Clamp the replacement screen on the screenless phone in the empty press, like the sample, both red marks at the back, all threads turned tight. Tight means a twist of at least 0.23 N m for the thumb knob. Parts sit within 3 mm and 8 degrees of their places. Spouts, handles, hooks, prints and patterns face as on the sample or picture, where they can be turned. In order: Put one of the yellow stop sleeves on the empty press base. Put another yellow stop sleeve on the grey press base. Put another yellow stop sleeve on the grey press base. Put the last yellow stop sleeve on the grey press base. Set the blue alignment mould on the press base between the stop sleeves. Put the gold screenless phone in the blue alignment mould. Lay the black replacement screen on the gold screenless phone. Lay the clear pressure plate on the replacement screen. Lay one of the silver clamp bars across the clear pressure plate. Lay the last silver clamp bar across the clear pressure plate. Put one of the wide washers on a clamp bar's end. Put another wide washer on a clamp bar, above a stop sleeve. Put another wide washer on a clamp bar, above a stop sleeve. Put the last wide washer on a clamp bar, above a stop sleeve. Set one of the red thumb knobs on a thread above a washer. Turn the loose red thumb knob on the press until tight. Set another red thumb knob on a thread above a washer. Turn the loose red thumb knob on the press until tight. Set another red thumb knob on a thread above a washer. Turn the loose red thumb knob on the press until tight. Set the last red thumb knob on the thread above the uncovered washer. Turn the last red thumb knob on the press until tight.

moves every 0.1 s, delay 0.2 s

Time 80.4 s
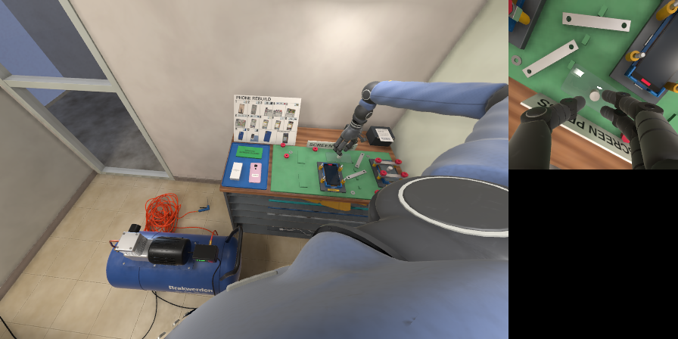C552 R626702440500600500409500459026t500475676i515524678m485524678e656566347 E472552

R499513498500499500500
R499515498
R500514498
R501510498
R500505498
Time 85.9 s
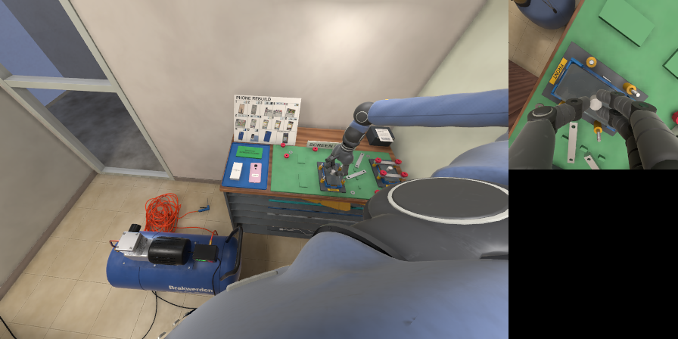C552 R605704403500600500458500591010t500483676i515515677m485516678e665559335 E472552

Rt500498500i500502500m500502500
Rt500497500i500503500m500503500
Rt500496500i500504500m500504500
Rt500494500i500508500m500507500
Rm500505500
hold
Rt500498501i500501501
Ri500500501
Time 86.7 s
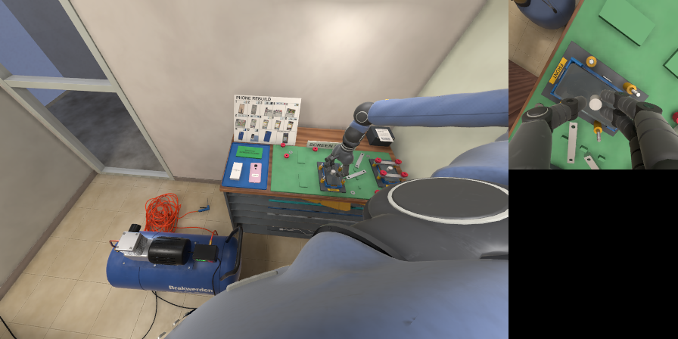C552 R605704403500600500458500591025t500476676i515523677m485524678e665559335 E472552

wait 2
R499493499
R500488499
R505483499
R510480500t500505500i500496500m500497501
R520481502500501500500t500506500i500495500m500496501
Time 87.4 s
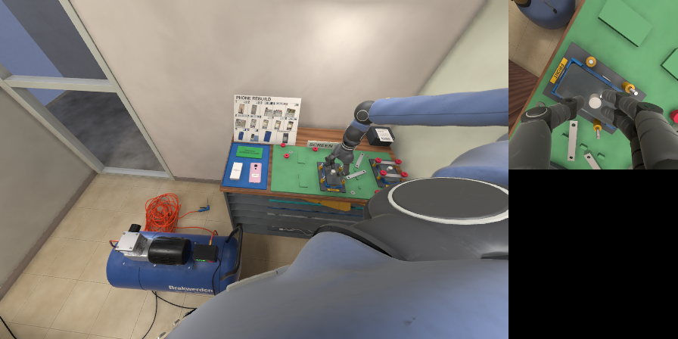C552 R605701403500600500458500591027t500474677i515524678m485524678e666557334 E472552

R529485503t500506500i500495500m500495500
R537490504500501500500t500505500i500495500m500494500
R543494505500501500500t500502499i500498499m500498499e508493487
R546498506500502500500t500508497i500494498m500493498e507496488
R547500506t500503499i500498499m500498499e505497491
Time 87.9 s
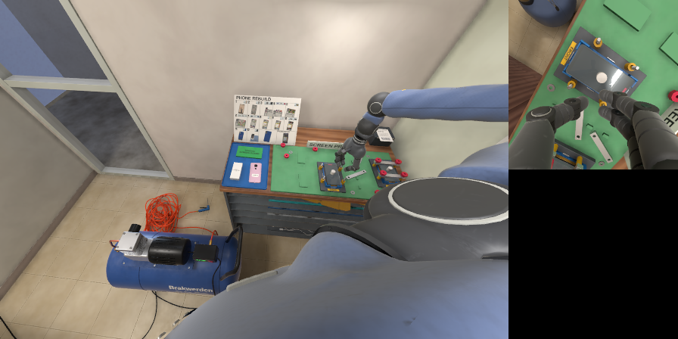C552 R620694406500600500459500591013t500482677i515518678m485518678e670551327 E472552

R545506506t500507498i500495499m500494499
R540514505501502499500t500510496i500492497m500492497
R527519503t500496501i500501501m500501501
R514520500t500493503
R505512499
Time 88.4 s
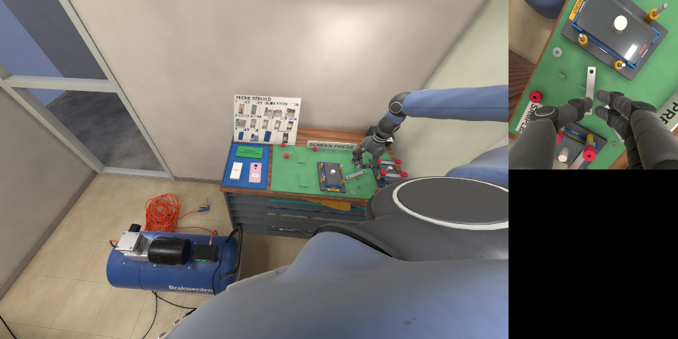C552 R643698410500600500462500592000t500492673i515510675m485510676e671550325 E472552

R501503499500500500500m500502501
R499498498
hold
hold
hold
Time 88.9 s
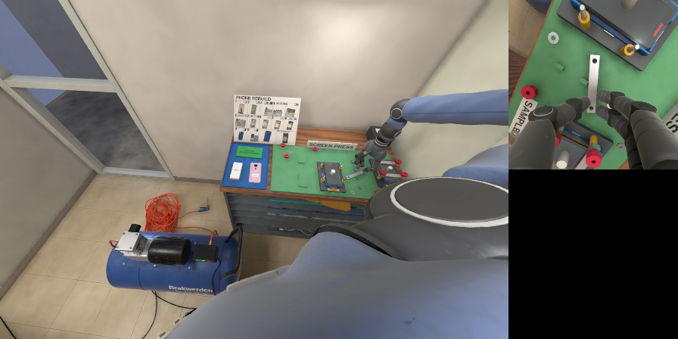C552 R645703409500600500462500592009t500484677i515515678m485515678e671551326 E472552

hold
R499498500
hold
hold
hold
R499506498
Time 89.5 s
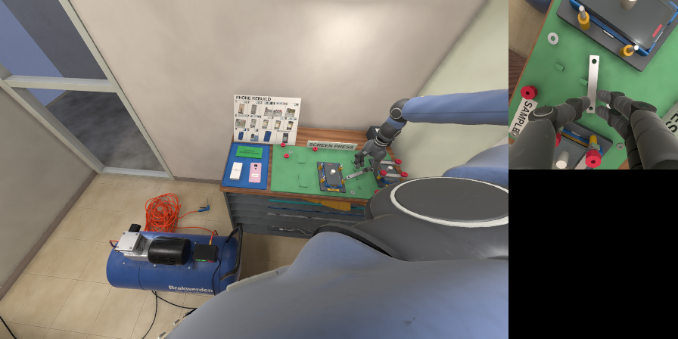C552 R645703410500600500462500592009t500484677i515515678m485515678e670551326 E472552

R499514498
R499517499
R500515499
R500511498
R499505498
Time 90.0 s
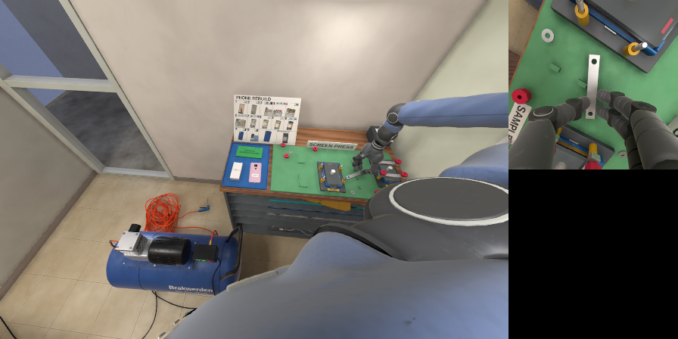C552 R645710410500600499462500592009t500484677i515515678m485515678e669554329 E472552

R499501498
hold
hold
Rt500499500
hold
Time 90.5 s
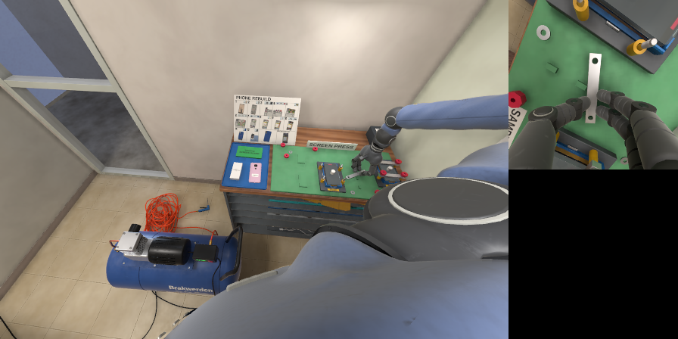C552 R645712410500600500462500592008t500484676i515515678m485515678e669555330 E472552

Rt500504500i500496500m500495500
hold
Ri500496500m500495500
Rt500505500i500501500m500500499
Rt500505500
Rt500502499i500498499m500497499
Rt500507496i500492497m500491497
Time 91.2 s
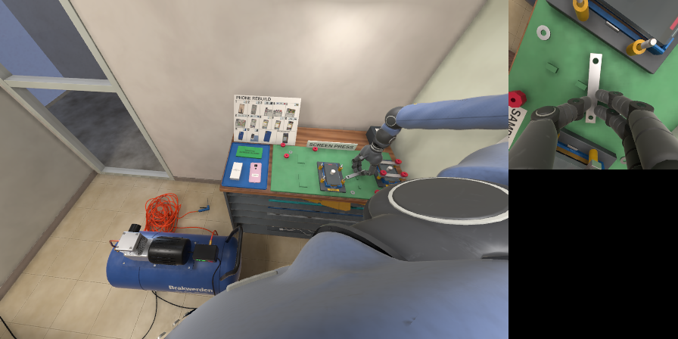C552 R645712410500600500462500592001t500489677i515514678m485512678e669555330 E472552

Rt500513493i500487495m500487495
Rt500515492i500487495m500486495
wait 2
R500495498500501500500
R500490498
R499483499500503500500
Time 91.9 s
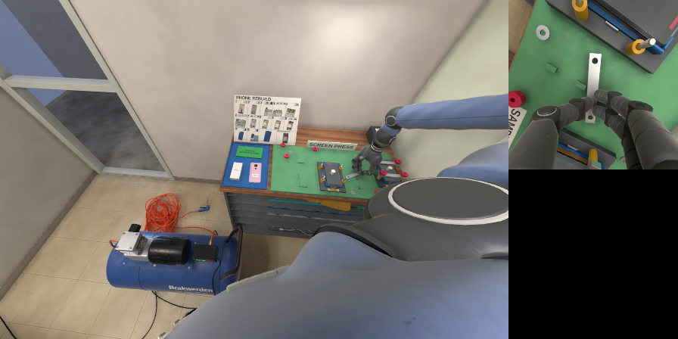C552 R645712410500600500462500593000t500489676i515510677m485510678e669555329 E472552

R497477498500505500500
R493471497500507500500
R489468495500509500500
R481470493500510500500
R471473490500511500500
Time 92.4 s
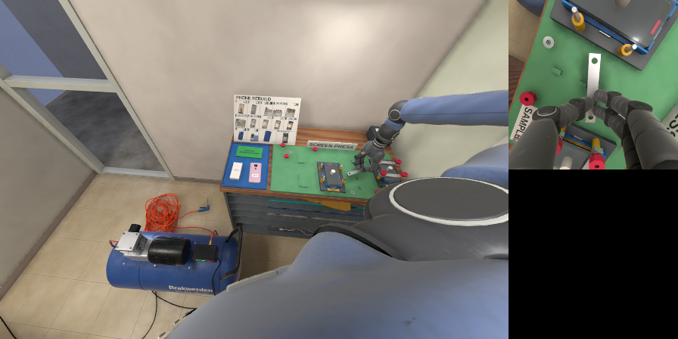C552 R643701409500600500471500596000t500489676i515510677m485510678e671550324 E472552

R461481486500512500500
R453490485500513500500
R449496483499514501500
R450499483499514501500
R459502485500512500500
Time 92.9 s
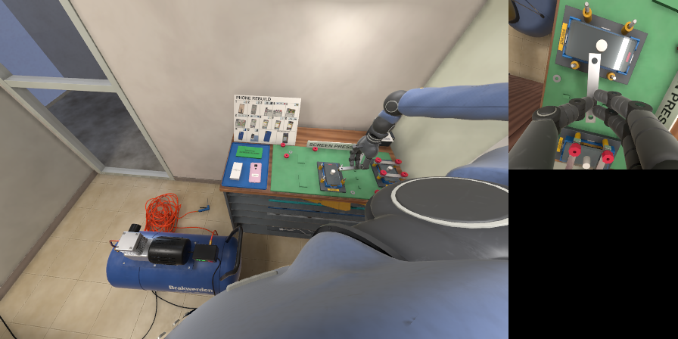C552 R624692403501600501493499600000t500489676i515510677m485510678e671549324 E472552

R468504488500509500500
R482503493500505501500
hold
hold
hold
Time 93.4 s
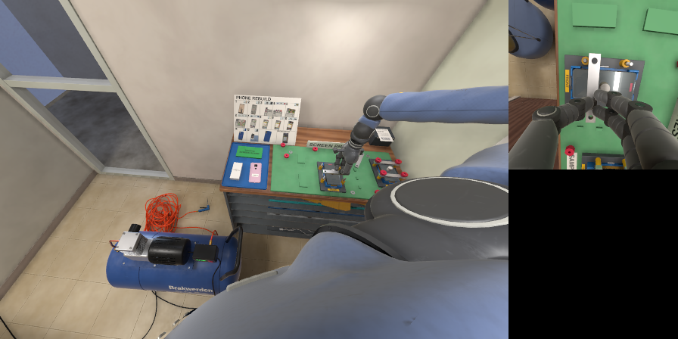C552 R608694398500600500510500600000t500489676i515510677m485510678e670552328 E472552

hold
hold
R498499490
R498501483
R499502486
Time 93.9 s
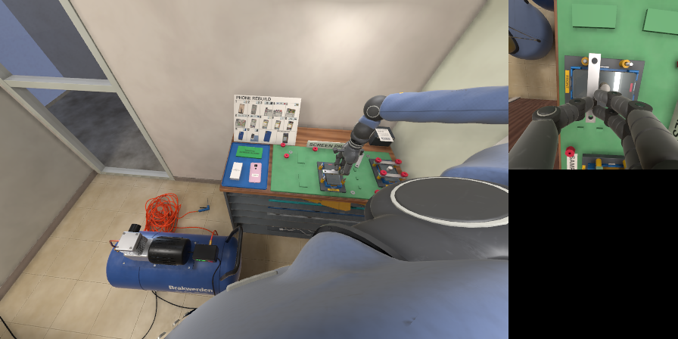C552 R608694396500600500509500600000t500489676i515510677m485510678e670551327 E472552

R499502494
R499502499
R499502500
R499502499
R499502498
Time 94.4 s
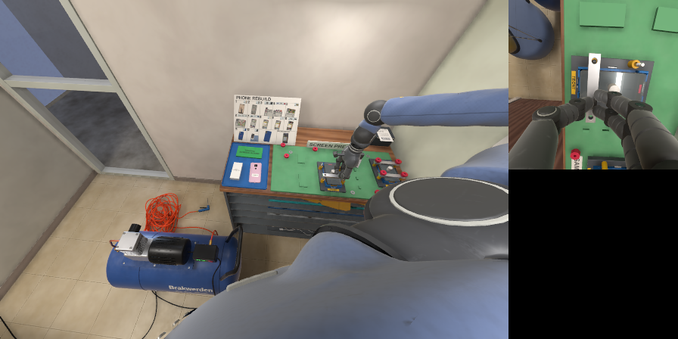C552 R607696394500600500509500600000t500489676i515510677m485510678e670551327 E472552

hold
hold
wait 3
R500499498
hold
R500498498
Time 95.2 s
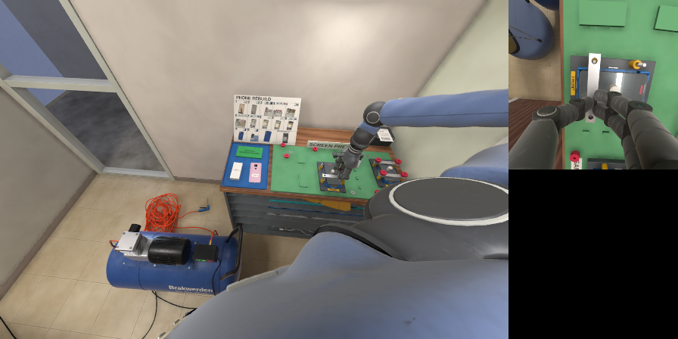C552 R607697393500600500509500600000t500489676i515510677m485510678e670551327 E472552

hold
hold
R499507499
R499515499
R500513498
R500505499
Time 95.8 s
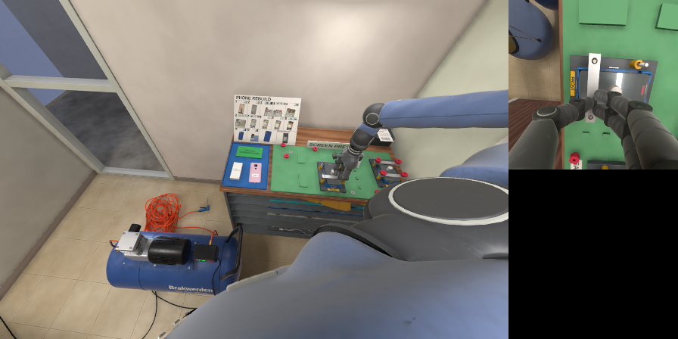C552 R607701393500600500509500600000t500489676i515510677m485510678e669553329 E472552

Rt500511495i500492497m500491496
Rt500502498i500499499m500499498
R499499499500500500500t500496500i500504500m500504500
Rt500495501i500505501m500505501
R499498499t500495501m500505501
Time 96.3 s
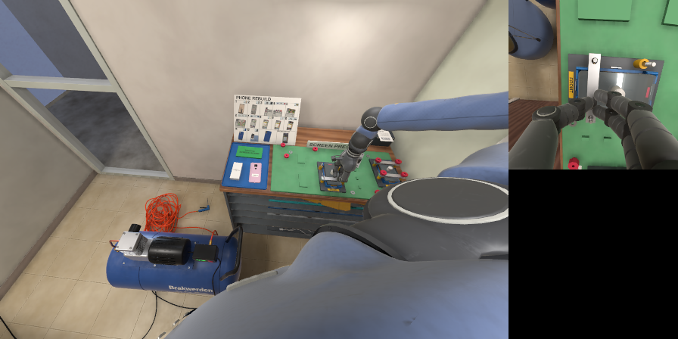C552 R608702393500600500509500600000t500489675i515510677m485510677e669553329 E472552

Rt500496501m500502500
hold
Rt500500501
Rt500501500
hold
R500498499t500499500m500501501
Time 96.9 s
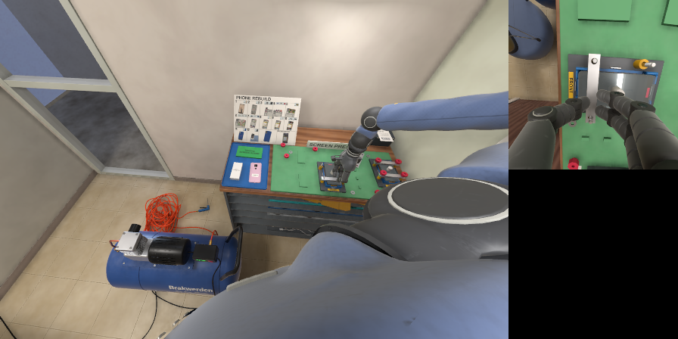C552 R607702393500600500509500600008t500484677i515515678m485514678e669553329 E472552

R500493499500499500500t500499500m500501500
R501486500500497500500
R506481504500493500500
R513481510500489500500e504497494
R522485518500485500500e504500496
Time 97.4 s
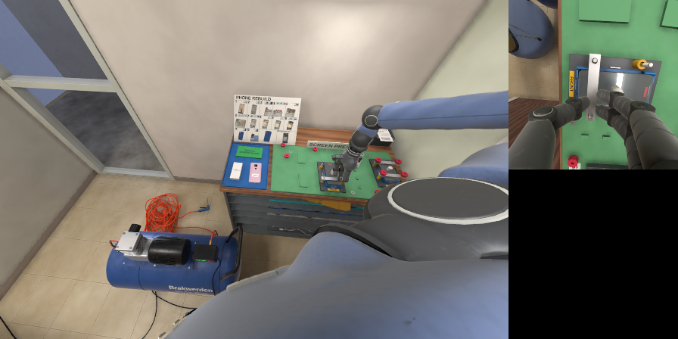C552 R608699394500600500506500600009t500483677i515515678m485515678e670552328 E472552

R529489525500482500500
R535493531500479499500
R539497533500477499500
R540498534501477500500
R541498534501477500500
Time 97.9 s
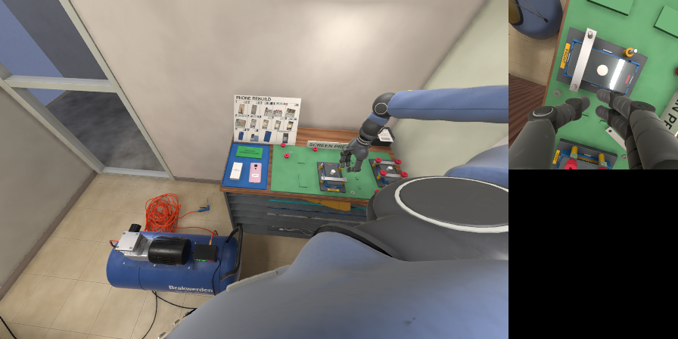C552 R623694407500600500474500597009t500483677i515515678m485515678e670552327 E472552

R541498534501476499500
R540500534501476499500
R539505534501476499500
R536512531501477499500
R526520521501480499500
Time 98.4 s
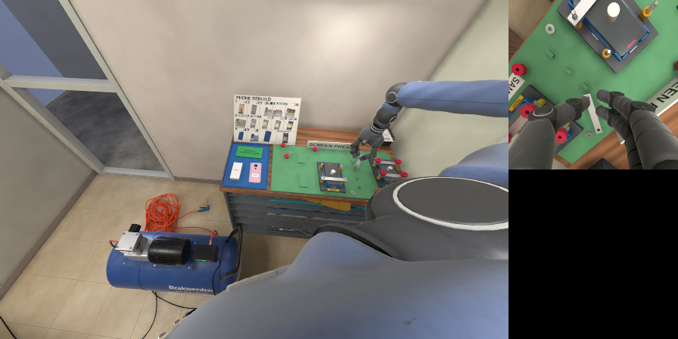C552 R645694426499600500435500576009t500483677i515515678m485515678e666556334 E472552

R514523511501485499500
R505514503501492498500
hold
hold
hold
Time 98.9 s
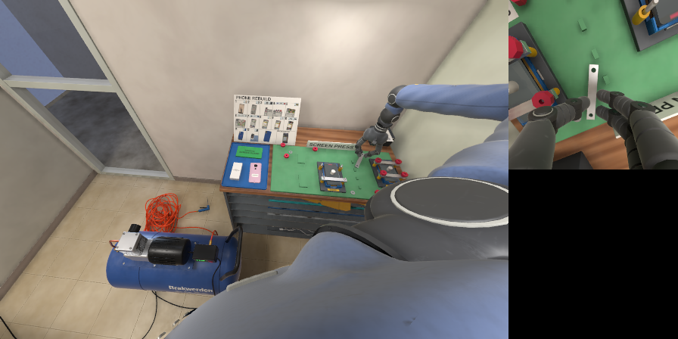C552 R654703434500600500417500556009t500483677i515515678m485515678e662562339 E472552

R500499499500500500500
R499503499
R499510499
R499515498
R499516498
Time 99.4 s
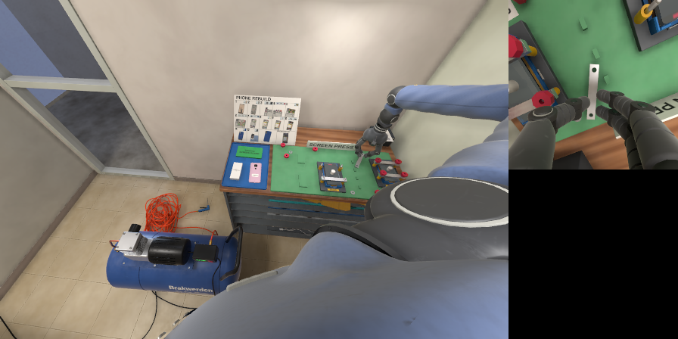C552 R654705435500600500417500556009t500483677i515515678m485515678e662563340 E472552

R499512498
R499508498
R500503498
hold
hold
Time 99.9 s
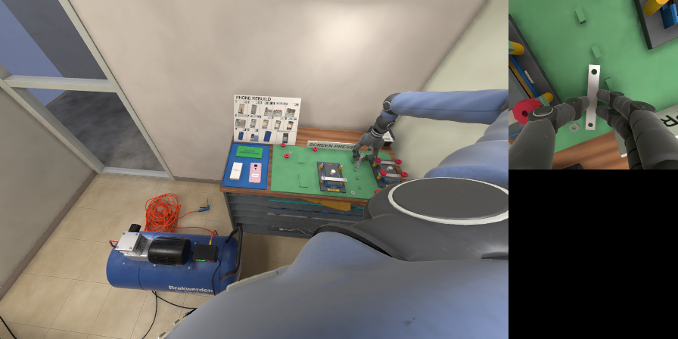C552 R654712434500600500417500556009t500483677i515515678m485515678e660566342 E472552

hold
Rt500504500i500495499m500496500
Rt500505500i500494499
Rt500505500i500499500m500495500
Rt500506500m500501500
Rt500502499i500499499m500499499
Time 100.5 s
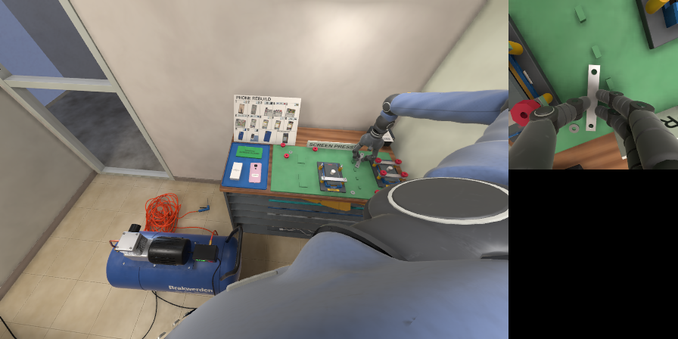C552 R655712434500600500417500556004t500486677i515512678m485513678e660566342 E472552

R499500499t500507497i500493498m500494498
Rt500513494i500488496m500488496
Rt500516492i500486494m500486494
hold
hold
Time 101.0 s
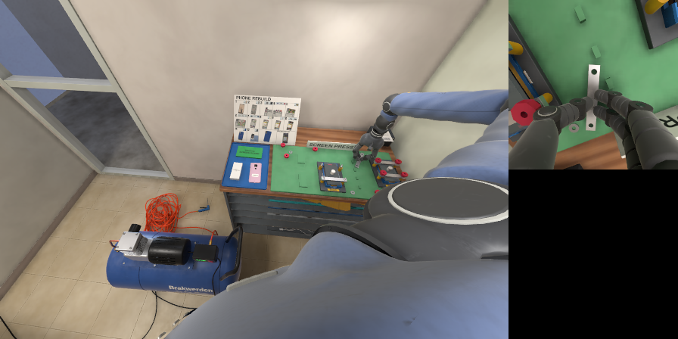C552 R655712434500600500417500556000t500490676i515510678m485510678e660566342 E472552

R500495498500501500500
R500490498500503500500
R499482499500506500500
R497476498500509500500
R493471496500512500500
R488469495500515500500
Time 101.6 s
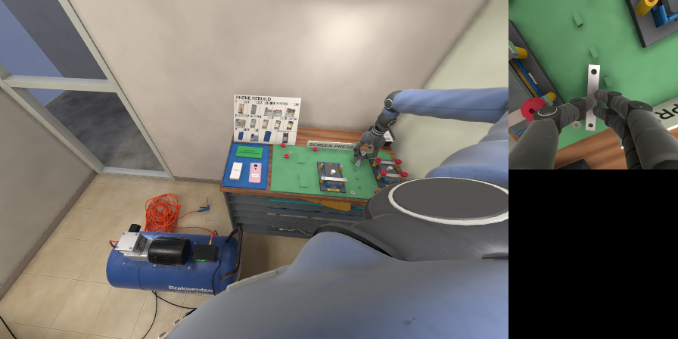C552 R654706434500600500422500563000t500490676i515510678m485510678e662563340 E472552

R480469493500518500500
R470473491500521500500
R460481488500523500500
R453490485500524501500
R448496484500526501500
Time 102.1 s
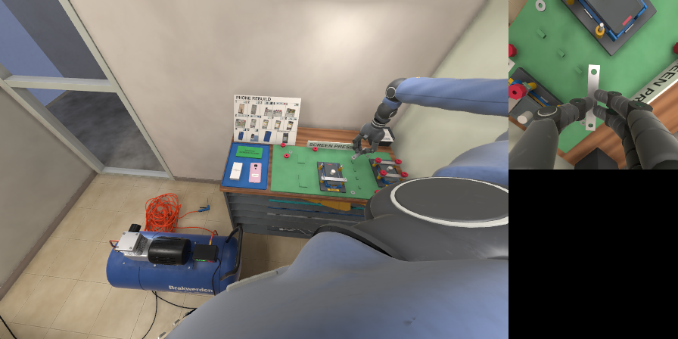C552 R642692431501600500448500586000t500490676i515510678m485510678e665558335 E472552

R448497484499526501500
R447499484499526501500
R450500484500525500500
R458502486500522500500
R468503489500517501500
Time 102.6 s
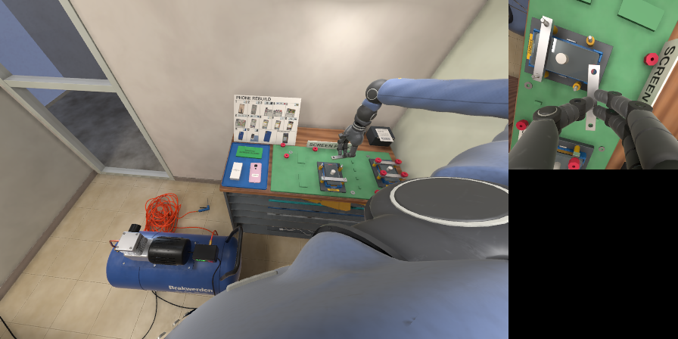C552 R614692423501600500494500600000t500490676i515510678m485510678e664560338 E472552

R482502494500510501500
R494500497
hold
hold
R499499490
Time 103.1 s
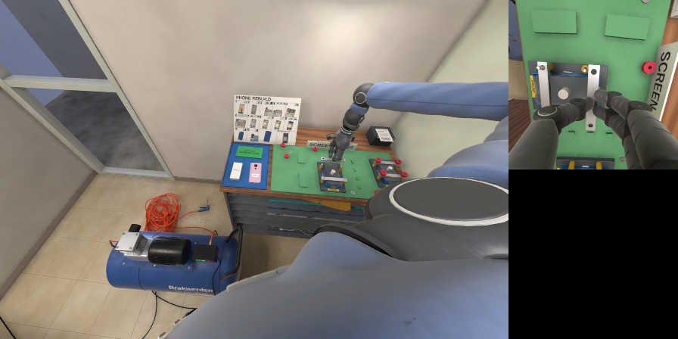C552 R606694420500600500510500599000t500490676i515510678m485510678e662562340 E472552

R498501482
R499502486
R499502494
R499502499
R499502500
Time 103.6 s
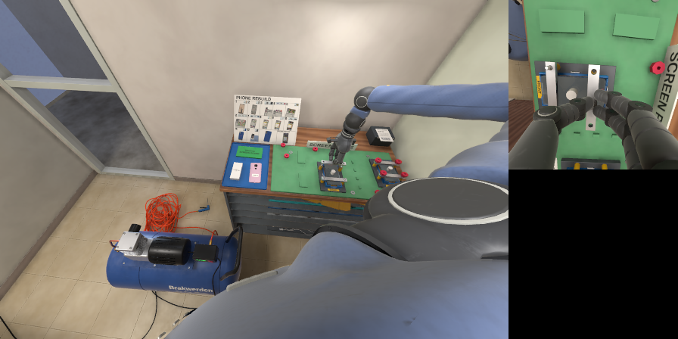C552 R605695416500600500510500599000t500490676i515510678m485510678e663560338 E472552

R499502499
R499501498
R500500498500500500500
hold
R499498499
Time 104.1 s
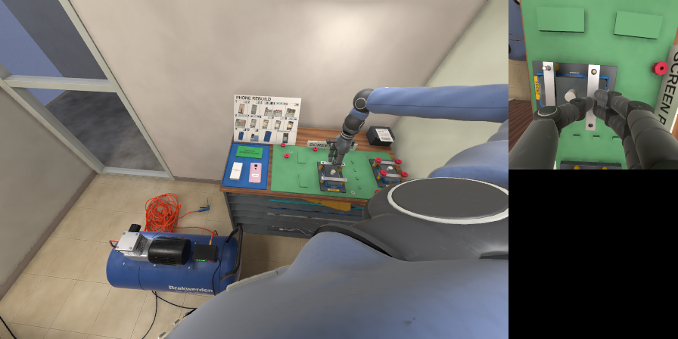C552 R605697415500600500510500600000t500490676i515510678m485510678e663561338 E472552

hold
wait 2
R500507498
R500514498
R500512499
R500506499m500488495
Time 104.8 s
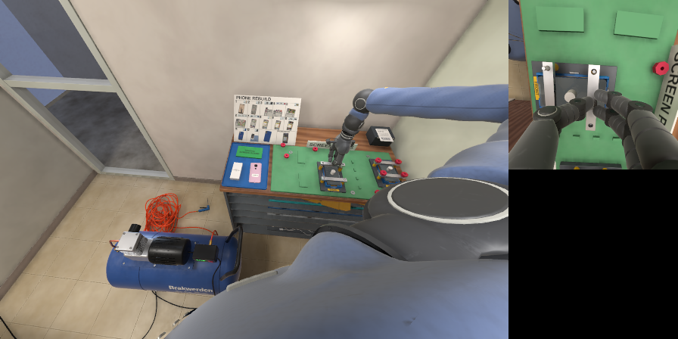C552 R605700416500600500510500600000t500490676i515510678m485510678e662562340 E472552

Rt500511494i500491496m500491496
Rt500502498i500498499m500498499
Rt500495500i500503500m500503500
Rt500494501i500504501m500504501
Ri500505501
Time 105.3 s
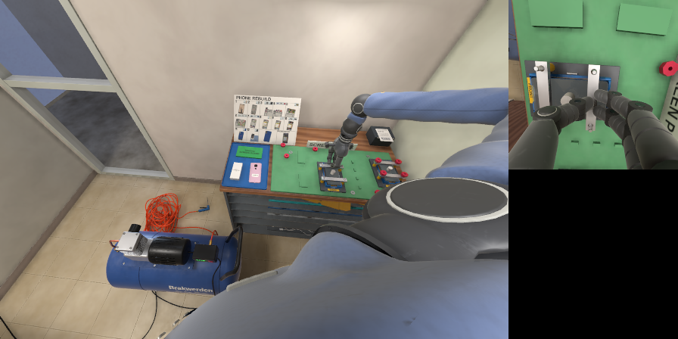C552 R605703416500600500510500600000t500489676i515510678m485510678e662563340 E472552

Rt500498501i500502501
Ri500501500m500501500
hold
hold
R500492498t500499500
R500485498
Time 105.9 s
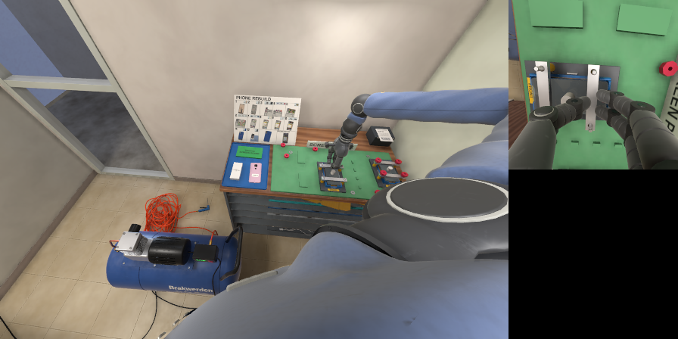C552 R605702416500600500510500600007t500484677i515514678m485514678e662563340 E472552

R499477499
R499473499t500501500
R499480499t500501500
R500492498
hold
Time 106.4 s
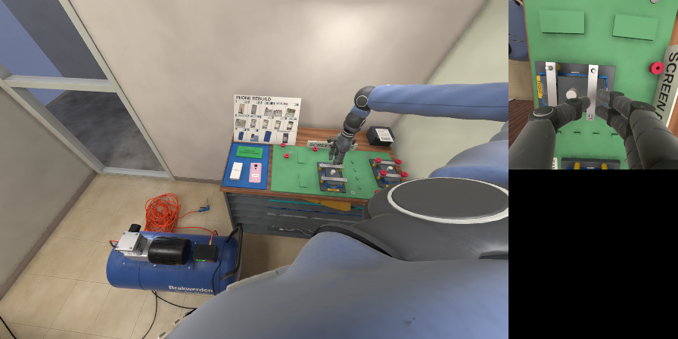C552 R605693416500600500510500600007t500484677i515514678m485514678e664560338 E472552

hold
Rt500499500
Rt500489504i500511503m500511503
Rt500467508i500534507m500534507
Rt500444505i500552505m500552505
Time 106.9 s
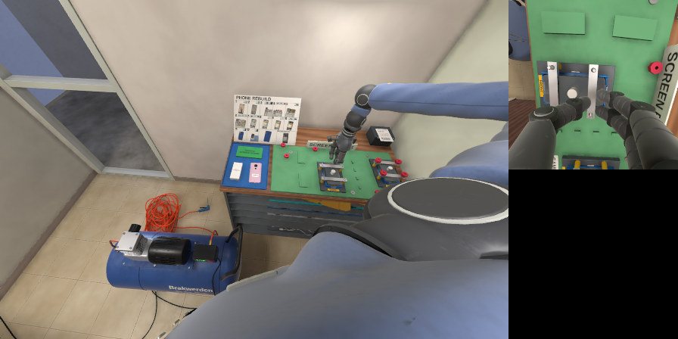C552 R605693415500600500510500600012t500482678i515517679m485516679e664559337 E472552

Rt500439496i500558498m500558498
Rt500459493i500545493m500545493
Rt500477493m500526493
Rt500489496i500511496
Rt500494498
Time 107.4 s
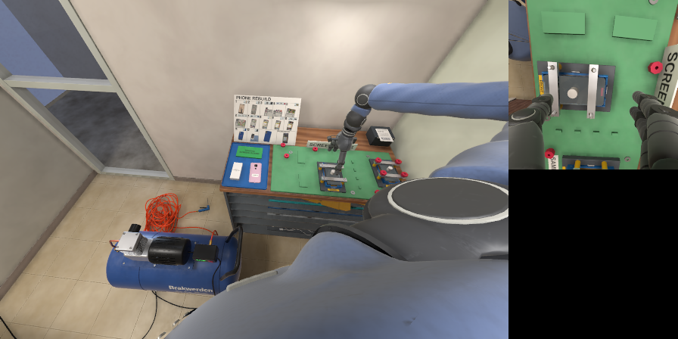C552 R605693416500600500510500600152t500412678i515587680m485587680e664560337 E472552

Rt500503500i500497500m500497500
R501495496t500513500i500489500m500488500
R502493493i500489500m500488500
R505494489500501500500t500511499i500490499m500490499
R508497485t500507499i500490499m500490499
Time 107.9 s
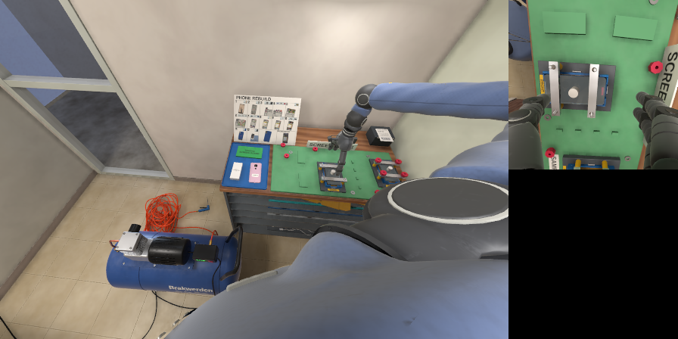C552 R606692414500600500510500600138t500419677i515580679m485579679e665558336 E472552

R509498483500501500500t500507500i500489500m500489500
R509498483500501500500t500506500i500489500m500488500
R509498483500501500500t500507500i500488500m500487500
R508499483t500507500i500489500m500488500
R509499483500501500500t500508500i500488500m500488500
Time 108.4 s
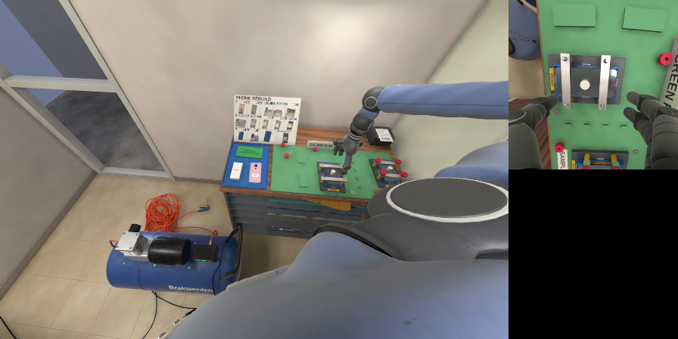C552 R611691407500600500512500599110t500430676i515563678m485562678e668553331 E472552

R508499483t500508500i500488500m500488499
R509498483500501500500t500509500i500488497m500488494
R509498484t500509500i500488491m500488489
R508498484500501501500t500510500i500487485m500487484
R509498483t500509500i500488485m500489488
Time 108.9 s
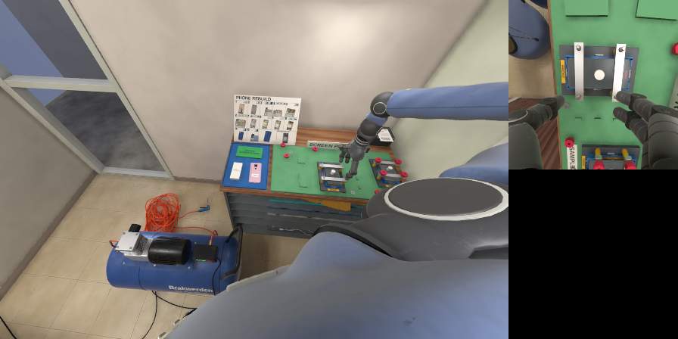C552 R615691399500600500513500599078t500442676i515544675m485542672e671547325 E472552

R509498483500502500500t500512493i500490491m500489494
R509499483t500512487i500490496m500490498
R509500484t500512484i500489499m500489499e504496490
R508501484500501500500t500511489i500495500m500494500
R508502484t500509494i500495500m500495500
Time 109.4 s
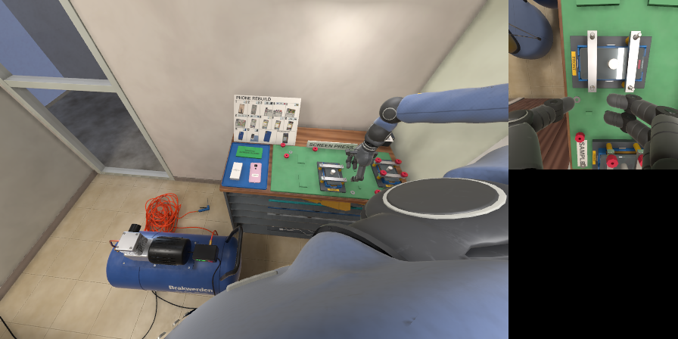C552 R621691390500600500515500599041t500461664i515526660m485524660e673542319 E472552

R508504484500501500500t500507498i500496500m500498500
R508506485t500506500
R507508486500501500500t500505500
R506510487t500506500
R505512489500501500500t500505500
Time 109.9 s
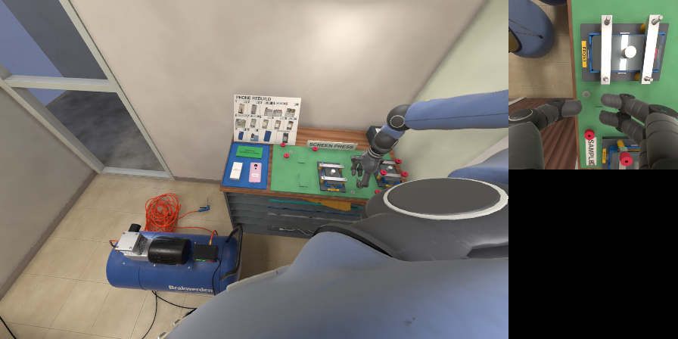C552 R625695383500600500517500598024t500473659i515520660m485520660e674538316 E472552

R505514491500501500500t500502499i500498499m500498499
R503515493500501500500t500502500i500500501m500499500
R502515494500501500500t500502499i500498499m500498499
R501515495t500501500i500501500m500501500
R501516496500501500500
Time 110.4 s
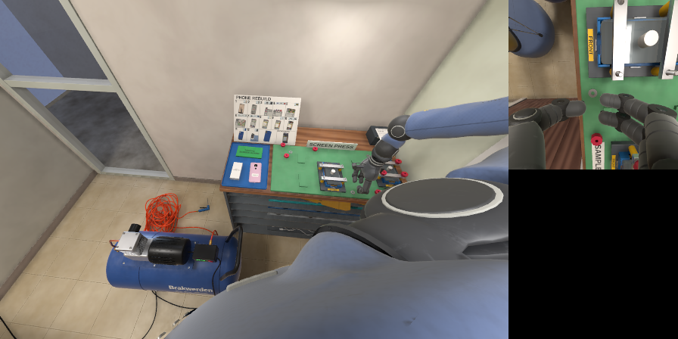C552 R627703379500600500519500598018t500478658i515519660m485519660e674540317 E472552

R500515497t500500501
R500509498501501500500
hold
hold
R499497498500500500500
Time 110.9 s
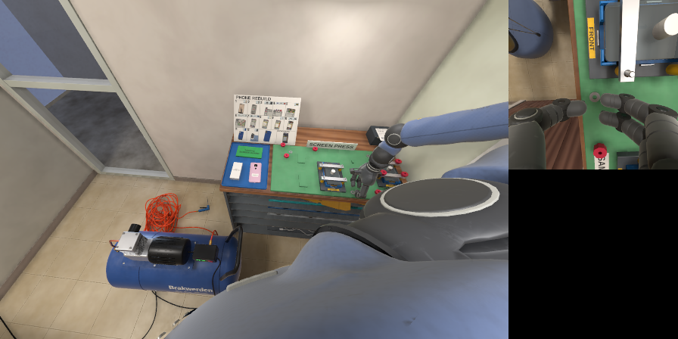C552 R628710378500600500521500598019t500478659i515520660m485520660e673543320 E472552

R499499499
R499506500
R499514500
R499517499
R499515499
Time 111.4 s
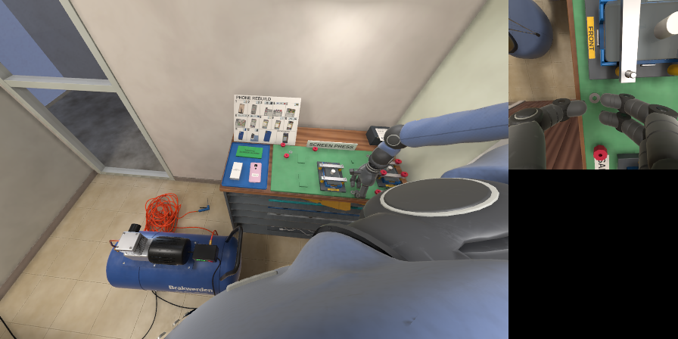C552 R628713379500600500521500598019t500478659i515520660m485520660e672545322 E472552

R500510499
R499505498
R499502498
hold
hold
